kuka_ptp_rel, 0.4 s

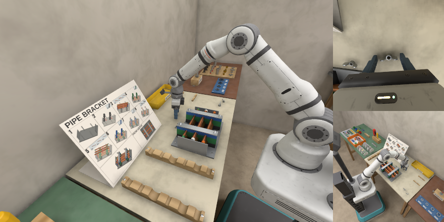R joints -2 43 89 0 47 -28, 661 17 17, 1 0 -100, 49 -87 1, 65. Torso joints 491. Base. Camera 185 661 558, 55 -63 -54, -77 -64 -4

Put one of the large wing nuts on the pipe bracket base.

GRIP(12.6)
